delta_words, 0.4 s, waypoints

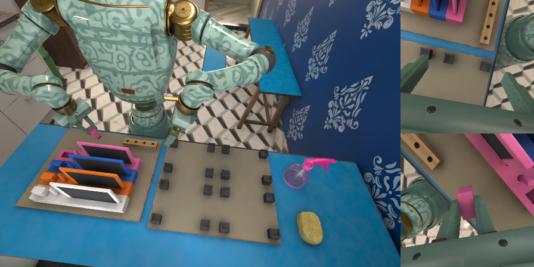R -398 594 461, 21 98 4, -59 16 -79, 21. L -68 492 399, -41 91 4, 9 0 100, 110. Base. Camera 724, 5 79 61, 100 -7 0

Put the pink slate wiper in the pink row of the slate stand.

R left 80 down 10 near 50 tipnear 3 ccw 24 tipleft 1 close 5 L right 1 up 1 away 1 tipleft 1 B500499500
